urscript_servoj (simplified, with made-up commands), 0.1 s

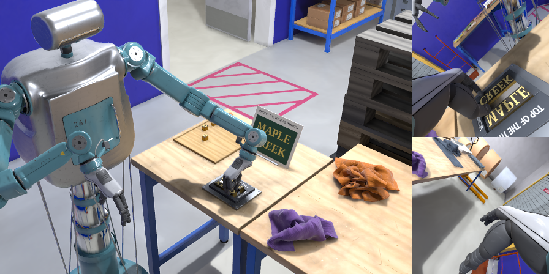R joints 60 42 -58 126 39 -97 65, 449 -165 279, 0 0 -100, 100 0 0, 96, tips 15 -12 123, 21 106 124, 4 106 125. L joints 34 37 -22 52 79 -87 -103, 433 369 39, -1 0 -100, 1 100 0, 13, tips 14 -28 124, 15 -68 126, 7 -44 63. Torso joints 451. Base. Camera 1453 -781 1274, -60 59 -54, 71 71 -1
right: servoj([1.0399, 0.7382, -1.0118, 2.1926, 0.6851, -1.6892, 1.1393])
right: rq_move(0)
right: set_thumb([0.015, -0.012, 0.123])
right: set_index([0.021, 0.106, 0.124])
right: set_middle([0.004, 0.106, 0.125])
left: servoj([0.5905, 0.6500, -0.3759, 0.9132, 1.3840, -1.5219, -1.7965])
left: rq_move(222)
left: set_thumb([0.014, -0.028, 0.124])
left: set_index([0.015, -0.068, 0.126])
left: set_middle([0.007, -0.044, 0.063])
set_torso([0.451])
set_base([0.000, 0.000, 0.0000])

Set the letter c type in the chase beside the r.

left: servoj([0.5882, 0.6547, -0.3737, 0.9270, 1.3860, -1.5269, -1.7866])
left: rq_move(217)
left: set_thumb([0.014, -0.026, 0.124])
set_base([0.000, 0.000, -0.0001])
